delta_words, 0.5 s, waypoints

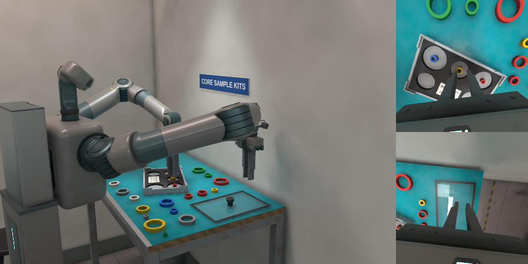R 198 483 1328, 0 100 0, 45 0 -89, 22. L -125 563 1584, 0 100 0, 68 0 -73, 31. Camera 612, 0 22 98, 100 1 0

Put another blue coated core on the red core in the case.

R near 1 L right 9 up 14 near 131 cw 1 open 27
